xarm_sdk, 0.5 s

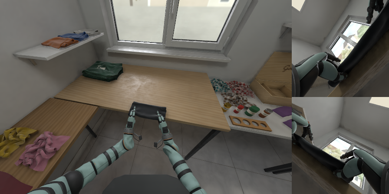R 489 -86 860, 94 23 -24, 23 6 97, 25, tips 13 29 105, 18 87 105, 3 46 107. L 528 83 860, 97 -10 -24, -24 3 -97, 26, tips 13 -29 105, 18 -87 105, 3 -48 107. Base. Head 0 40. Camera 116 0 1423, 71 0 -70, 0 -100 0
right.set_servo_cartesian([489.3, -85.9, 860.3, 103.8, 0.1, 103.8])
right.set_gripper_position(266)
right.move_thumb(12.6, 29.0, 105.1)
right.move_index(17.9, 87.4, 104.9)
right.move_middle(2.7, 46.2, 107.1)
left.set_servo_cartesian([527.6, 82.9, 860.0, -103.9, 0.3, -95.8])
left.set_gripper_position(269)
left.move_thumb(12.7, -29.4, 105.2)
left.move_index(17.7, -87.0, 105.0)
left.move_middle(3.0, -48.0, 107.5)
base.move(0.0, 0.0, 0.0)
head.move(0.0, 40.1)

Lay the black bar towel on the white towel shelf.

right.set_servo_cartesian([493.7, -86.6, 882.5, 108.2, 0.1, 103.9])
right.set_gripper_position(5)
right.move_thumb(14.9, 49.0, 97.0)
right.move_index(16.8, 73.2, 108.2)
right.move_middle(3.8, 35.1, 102.0)
left.set_servo_cartesian([531.9, 82.0, 881.8, -108.0, 0.2, -95.8])
left.set_gripper_position(0)
left.move_thumb(14.8, -48.3, 97.2)
left.move_index(17.7, -73.8, 107.9)
left.move_middle(3.9, -36.4, 101.9)
base.move(-0.3, -0.2, 0.0)
